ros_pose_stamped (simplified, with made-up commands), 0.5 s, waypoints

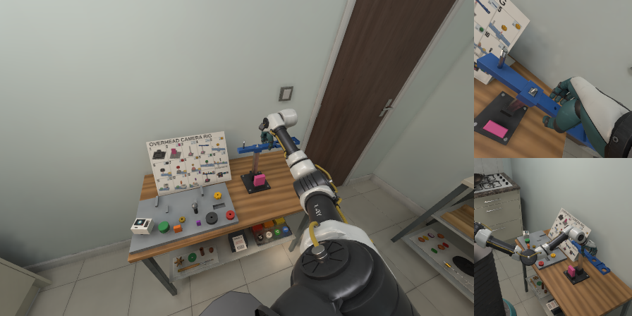R 502 -663 249, -1 -5 -100, 93 -36 1, 41, tips 15 19 124, 21 75 125, 3 74 125, -13 74 122, -27 77 109. Base. Head -41 36. Camera 73 -64 710, 59 -53 -61, -66 -75 2
pose: {position: {x: 0.5021, y: -0.6626, z: 0.2489}, orientation: {x: 0.824, y: 0.567, z: -0.020, w: 0.019}}
gripper: {position: 0.0407}
thumb: {thumb_x: 0.0151, thumb_y: 0.0191, thumb_z: 0.1243}
index: {index_x: 0.0207, index_y: 0.0751, index_z: 0.1253}
middle: {middle_x: 0.0034, middle_y: 0.0744, middle_z: 0.1253}
ring: {ring_x: -0.0127, ring_y: 0.0742, ring_z: 0.1221}
little: {little_x: -0.0273, little_y: 0.0773, little_z: 0.1093}
base: {forward: 0.0000, left: 0.0000, turn_left: 0.000}
head: {pan: -0.717, tilt: 0.629}

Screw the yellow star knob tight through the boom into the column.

pose: {position: {x: 0.5023, y: -0.6629, z: 0.2743}, orientation: {x: 0.823, y: 0.567, z: -0.018, w: 0.019}}
gripper: {position: 0.0396}
thumb: {thumb_x: 0.0151, thumb_y: 0.0200, thumb_z: 0.1244}
index: {index_x: 0.0207, index_y: 0.0741, index_z: 0.1252}
middle: {middle_x: 0.0035, middle_y: 0.0751, middle_z: 0.1251}
ring: {ring_x: -0.0126, ring_y: 0.0748, ring_z: 0.1221}
little: {little_x: -0.0273, little_y: 0.0767, little_z: 0.1093}
base: {forward: -0.0001, left: -0.0001, turn_left: 0.000}
head: {pan: -0.715, tilt: 0.629}
